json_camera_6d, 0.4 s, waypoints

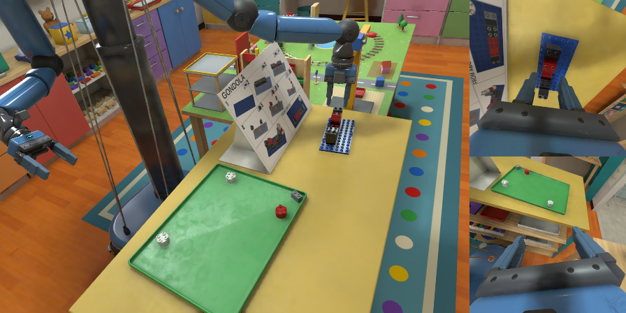R -486 27 877, 82 58 0, -25 34 -91, 94. L 347 -186 1076, 5 85 53, 92 16 -35, 44. Base. Camera 709, -12 -76 -64
{"right": {"position": [-0.486, 0.027, 0.877], "rotation": [0.523, -0.742, -0.421, -0.245, 0.342, -0.907], "gripper": 0.094}, "left": {"position": [0.347, -0.186, 1.076], "rotation": [0.382, -0.505, 0.774, 0.923, 0.163, -0.349], "gripper": 0.044}, "base": [0.000, 0.000, 0.000]}

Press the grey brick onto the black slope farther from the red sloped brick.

{"right": {"position": [-0.486, 0.025, 0.876], "rotation": [0.522, -0.742, -0.422, -0.246, 0.343, -0.907], "gripper": 0.094}, "left": {"position": [0.347, -0.188, 1.074], "rotation": [0.381, -0.500, 0.778, 0.924, 0.167, -0.345], "gripper": 0.044}, "base": [0.000, 0.000, 0.000]}
